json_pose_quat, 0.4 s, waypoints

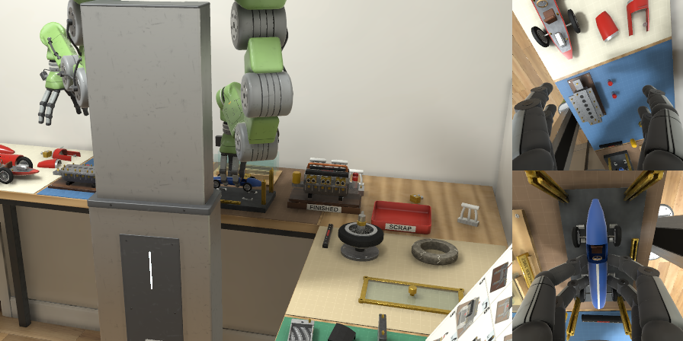R 376 -74 64, 0 0 -100, -100 8 0, 22, tips 18 -19 146, 18 19 146, -18 19 146, -18 -19 146. L 481 507 208, 0 0 -100, 90 -44 0, 126, tips 18 74 147, 18 -74 147, -18 -74 147, -18 74 147. Base. Camera -1383 -445 733, 93 16 -34, 17 -99 0
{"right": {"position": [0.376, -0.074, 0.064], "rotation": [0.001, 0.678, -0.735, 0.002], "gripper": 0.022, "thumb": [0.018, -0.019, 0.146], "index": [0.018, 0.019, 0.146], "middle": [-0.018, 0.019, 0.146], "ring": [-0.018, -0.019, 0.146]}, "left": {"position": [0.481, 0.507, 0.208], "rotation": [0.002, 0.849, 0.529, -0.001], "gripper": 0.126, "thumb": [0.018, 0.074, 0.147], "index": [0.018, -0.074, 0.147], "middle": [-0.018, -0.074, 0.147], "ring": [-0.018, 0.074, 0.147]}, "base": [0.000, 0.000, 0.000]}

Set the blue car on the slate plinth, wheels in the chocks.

{"right": {"position": [0.375, -0.074, 0.054], "gripper": 0.007, "thumb": [0.018, 0.003, 0.136], "index": [0.018, -0.012, 0.130], "middle": [-0.018, -0.012, 0.130], "ring": [-0.018, 0.012, 0.131]}}
